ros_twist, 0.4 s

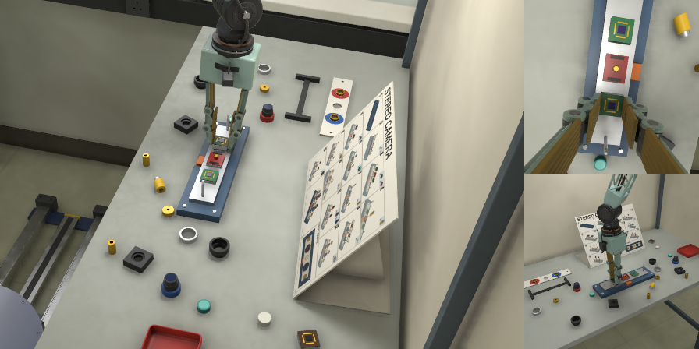R 639 373 862, -5 -5 -100, -100 0 5, 35. Base. Camera 889 -829 1851, -9 74 -67, 98 19 8

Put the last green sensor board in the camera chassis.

twist: {linear: {x: 0.004, y: 0.004, z: -0.007}, angular: {x: 0.00, y: 0.00, z: 0.00}}
gripper: {position: 0.025}
cmd_vel: {linear: {x: 0.000, y: 0.000}, angular: {z: 0.000}}
